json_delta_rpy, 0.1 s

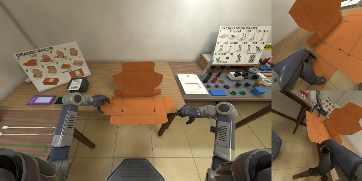R 387 -287 775, 4 12 -99, 46 88 13, 51, tips 15 2 124, 15 92 125, 6 43 75, -10 40 66, -22 39 60. L 481 210 777, -8 -21 -97, -92 38 -1, 49, tips 18 -3 124, 14 -90 126, 6 -43 72, -9 -41 65, -21 -39 59. Base. Head 0 48. Camera 109 -1 1361, 67 0 -74, 0 -100 0

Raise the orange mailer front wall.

{"right": {"position": {"x": 3.7, "y": 5.5, "z": 0.9}, "rotation": {"roll": -0.5, "pitch": -0.2, "yaw": 0.7}, "grip": 0.44, "thumb": {"thumb_x": 0.0, "thumb_y": 3.6, "thumb_z": 0.0}, "index": {"index_x": 0.0, "index_y": -5.5, "index_z": 0.0}}, "left": {"position": {"x": -0.4, "y": -0.8, "z": 9.9}, "rotation": {"roll": -0.2, "pitch": -0.2, "yaw": -0.3}, "grip": 0.37, "thumb": {"thumb_x": 0.5, "thumb_y": -10.4, "thumb_z": -0.5}, "index": {"index_x": 0.5, "index_y": 10.6, "index_z": -0.6}}}
